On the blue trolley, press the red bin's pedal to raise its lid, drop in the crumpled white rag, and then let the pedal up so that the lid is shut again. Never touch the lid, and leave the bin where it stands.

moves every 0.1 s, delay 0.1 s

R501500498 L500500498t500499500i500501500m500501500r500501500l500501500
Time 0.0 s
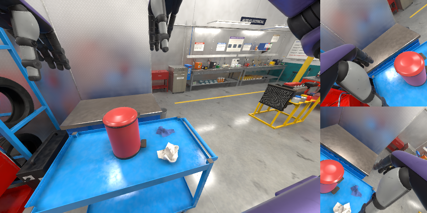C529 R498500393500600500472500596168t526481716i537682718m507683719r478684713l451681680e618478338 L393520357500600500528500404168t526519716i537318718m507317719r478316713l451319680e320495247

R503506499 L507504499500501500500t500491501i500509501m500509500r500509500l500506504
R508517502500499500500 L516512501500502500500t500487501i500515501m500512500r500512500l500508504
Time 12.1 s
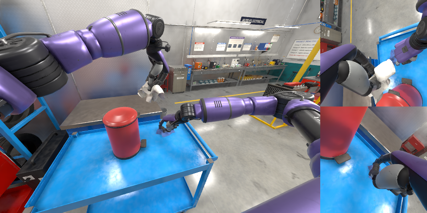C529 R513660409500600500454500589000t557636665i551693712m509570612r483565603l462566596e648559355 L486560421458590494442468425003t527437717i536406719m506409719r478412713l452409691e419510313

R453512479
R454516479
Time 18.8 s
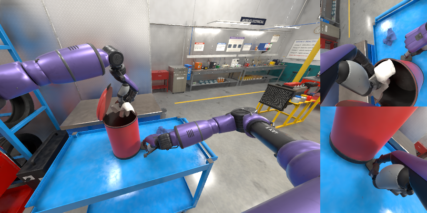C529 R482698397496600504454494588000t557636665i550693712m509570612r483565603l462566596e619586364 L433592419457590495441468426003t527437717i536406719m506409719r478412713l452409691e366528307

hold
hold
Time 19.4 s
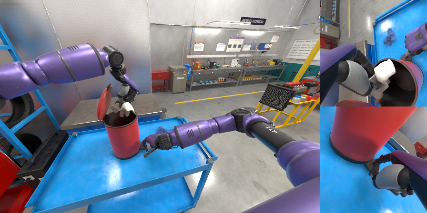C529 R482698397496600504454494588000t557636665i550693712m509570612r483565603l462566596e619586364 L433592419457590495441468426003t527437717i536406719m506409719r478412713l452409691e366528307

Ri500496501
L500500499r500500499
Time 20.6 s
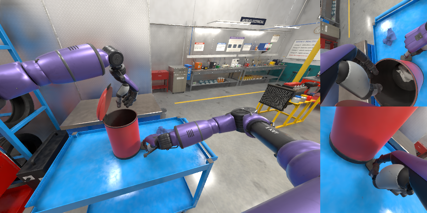C529 R482698398496600504454494588000t557636665i551692712m509570612r483565603l462566596e618586364 L433592419457590495441468426037t526450718i537386719m507386719r478386712l452382691e365528307

hold
hold
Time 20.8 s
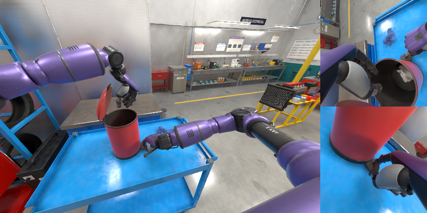C529 R482698398496600504454494588000t557636665i550692713m509570612r483565603l462566596e619586364 L433592419457590495441468426036t526449718i537387720m507386719r478386712l452382691e365528307

Ri500496501
Ri500497501
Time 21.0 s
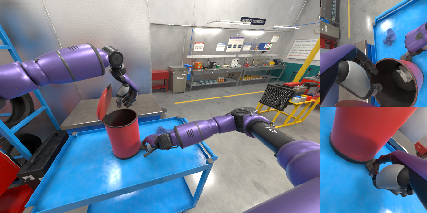C529 R482698398496600504454494588000t557636665i550692713m509570612r483565603l462566596e619586364 L433592419457590495441468426036t526449718i537387720m507386719r478386712l452382691e365528307

L501499499t500504500i500497500m500497500r500496500l500497500
Ri500496501 L509495495t500512500i500488500m500488500r500488500l500488500
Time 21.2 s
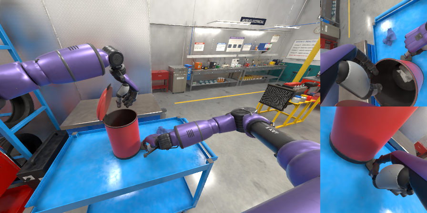C529 R482698397496600504454494588000t557636665i550692713m509570612r483565603l462566596e619586364 L433592418457590495441468426037t526449718i537387720m507386719r478386712l452382691e365528307

Ri500496501 L520489490t500519500i500481500m500482500r501484500l500481500
L533482485t500517500i500483500m500483500r500483500l500483500
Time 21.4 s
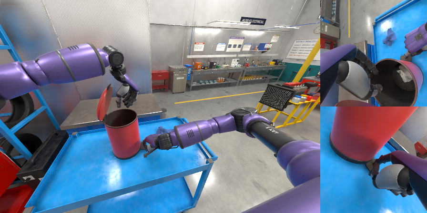C529 R482698397496600505454494588000t557636665i550692713m509570612r483565603l462566596e619586364 L436591417457590495441468426054t526458718i537378720m507378719r478377712l452374691e367527308

L541477482
L544474480e533488509
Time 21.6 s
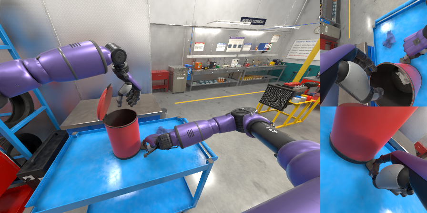C529 R482698398496600504454494588000t557636665i550692712m509570612r483565603l462566596e619586364 L446586413457590495441468426079t526470718i537366720m507365719r478365712l452361691e371525309

R502508498 L544474480500500501500e535486508
R502504498 L543473481e536488508
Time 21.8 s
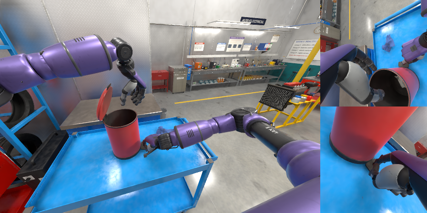C529 R482698398496600504454494588000t557636665i550693712m509570612r483565603l462566596e618586364 L453581410457590495441468426080t526471718i537365720m507365719r478364712l452361691e376519309

R502499498 L543473481e536490508
R502495498 L541473481
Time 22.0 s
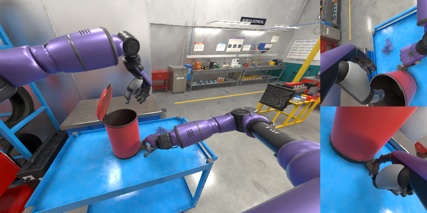C529 R482698397497600504453495588000t557636665i551693712m509570612r483565603l462566596e618585364 L462575406457590496442468425080t526471718i537365720m507365719r478364712l452361691e383515310

R501491498 L539475481
R500491498 L532479484
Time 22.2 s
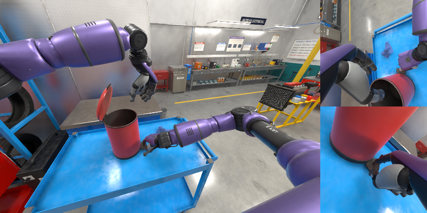C529 R483697397498600502453498588000t557636665i551691713m509570612r483565603l462566596e618583364 L471570402456590495442468426080t526471718i537365720m507365719r478364712l452361691e389512310

R500492498 L523485488
R500496498i500499500 L510493493
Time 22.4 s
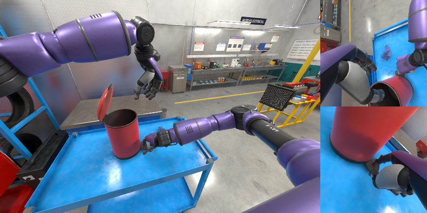C529 R483695397499600501453499588000t557636665i550690713m509570612r483565603l462566596e617582365 L478566399456590495441468426080t526471718i537365720m507365719r478364712l452360691e393510310

R499496499
R499496499i500501500 L499500499
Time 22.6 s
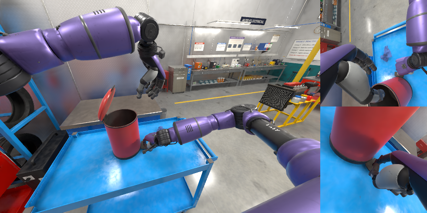C529 R483694397500600500453499588000t557636665i550689713m509570612r483565603l462566596e617581365 L479565398456590496442468426080t526471718i537365720m507365719r478364712l452360691e393510310

R500496498i500502499
R501496498
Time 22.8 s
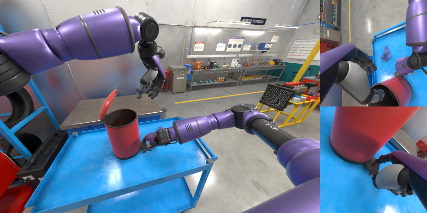C529 R483693397500600500453500588000t557636665i550690713m509570612r483565603l462566596e617581365 L479565398457590495441468426080t526471718i537365720m507365719r478364712l452360691e394510310

R501495499i500502499
R500495499
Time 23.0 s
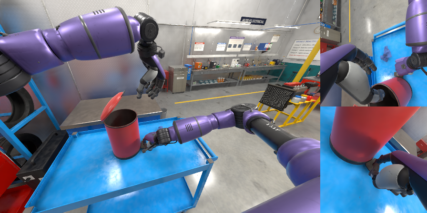C529 R483692397500600500453500588000t557636665i550691712m509570612r483565603l462566596e617580365 L479565398457590495441468426080t526471718i537365720m507365719r478364712l452360691e393510310

R500496499
R500496499i500501500
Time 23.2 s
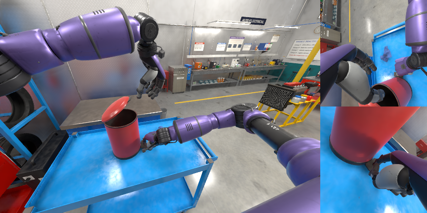C529 R483691397500600500453500588000t557636665i550692712m509570612r483565603l462566596e618580365 L479565398457590495441468426080t526471718i537365720m507365719r478364712l452360691e393510310

R501495499
R501491498
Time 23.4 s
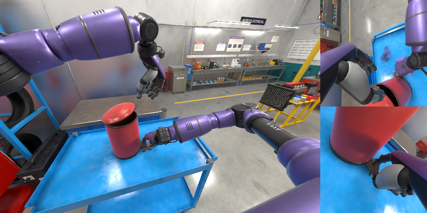C529 R483690397500600500453499588000t557636665i550692712m509570612r483565603l462566596e618579365 L479565398457590495441468426080t526471718i537365720m507365719r478364712l452360691e393510310

R502486498
R509476496
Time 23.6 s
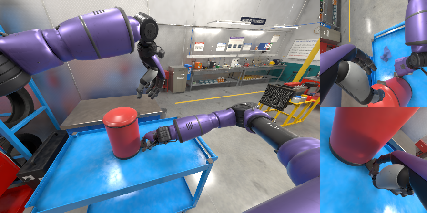C529 R483688397499600501453499588000t557636665i550692712m509570612r483565603l462566596e618578365 L479565398457590495441468426080t526471718i537365720m507365719r478364712l452360691e393510310

R518467493e512478500
R528465491e522478496
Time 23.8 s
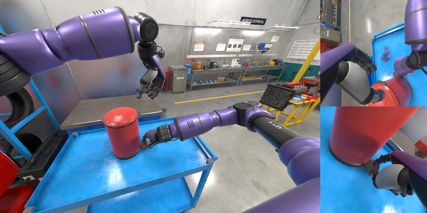C529 R485682396500600501453499588000t557636665i550692712m509570612r483565603l462566596e623573364 L479565398457590495441468426080t526471718i537365720m507365719r478364712l452360691e394510310

R534470488e527481493
R531479489e523485493
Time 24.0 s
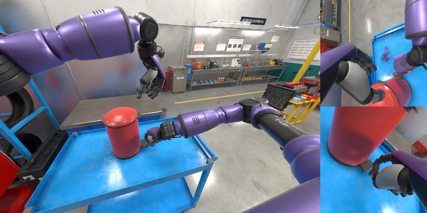C529 R492675394499600502453498588000t557636665i550692712m509570612r483565603l462566596e631569363 L479565398457590495441468426080t526471718i537365720m507365719r478364712l452360691e393510310

R522486492e512490496
R511493496e501496500 Le506505503
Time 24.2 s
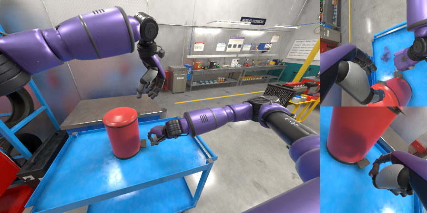C529 R497670392498600502453497588000t557636665i550692712m509570612r483565603l462566596e636566361 L479565398457590495441468426080t526471718i537365720m507365719r478364712l452360691e393510310

hold
hold
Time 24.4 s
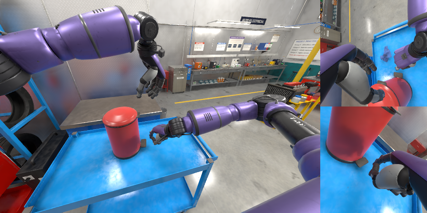C529 R499669392499600501453499588000t557636665i550692712m509570612r483565603l462566596e637566360 L479564398456590495441468426080t526471718i537365720m507365719r478364712l452360691e393509310

hold
R501499498
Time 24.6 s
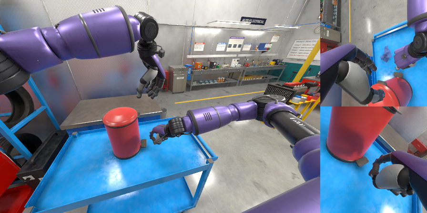C529 R499669392500600500453500588000t557636665i550692712m509570612r483565603l462566596e636566361 L479564398457590495441468426080t526471718i537365720m507365719r478364712l452360691e393509310

hold
hold
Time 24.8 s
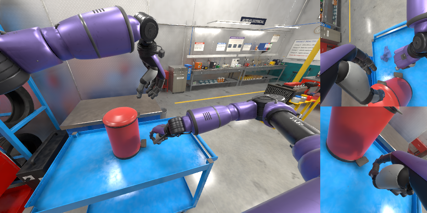C529 R500669392500600500453500588000t557636665i550692712m509570612r483565603l462566596e636565360 L479565398457590495441468426080t526471718i537365720m507365719r478364712l452360691e393509310

R500499497 L502499497
hold
R501499498
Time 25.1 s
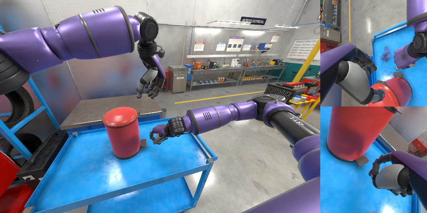C529 R500669391500600500453500588000t557636665i550692712m509570612r483565603l462566596e637565360 L479565398457590495441468426080t526471718i537365720m507365719r478364712l452360691e394509310

hold
hold
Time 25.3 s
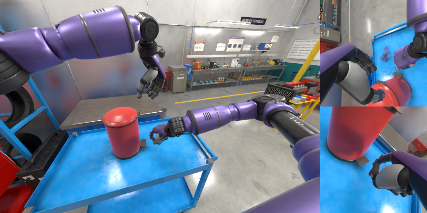C529 R500669391500600500453500588000t557636665i550692712m509570612r483565603l462566596e637565360 L480564398457590495441468426080t526471718i537365720m507365719r478364712l452360691e394509310

hold
hold
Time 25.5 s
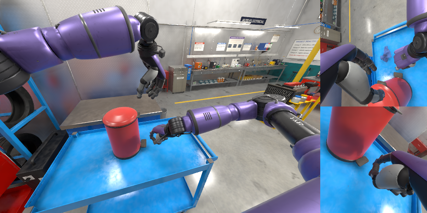C529 R500669391500600500453500588000t557636665i550692712m509570612r483565603l462566596e637565360 L479565398457590495441468426080t526471718i537365720m507365719r478364712l452360691e394509310

hold
hold
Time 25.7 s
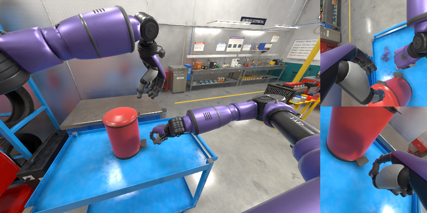C529 R500669391500600500453500588000t557636665i550692712m509570612r483565603l462566596e637565360 L479565398457590495441468426080t526471718i537365720m507365719r478364712l452360691e394509310

hold
hold
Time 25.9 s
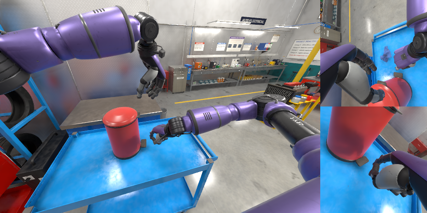C529 R500669391500600500453500588000t557636665i550692712m509570612r483565603l462566596e637565360 L479565398457590495441468426080t526471718i537365720m507365719r478364712l452360691e394509310

hold
hold
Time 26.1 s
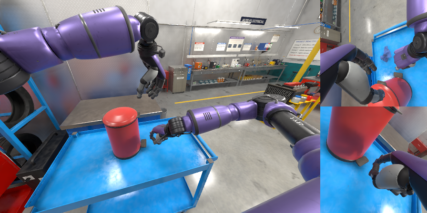C529 R500669391500600500453500588000t557636665i550692712m509570612r483565603l462566596e637565360 L479565398457590495441468426080t526471718i537365720m507365719r478364712l452360691e394509310

done
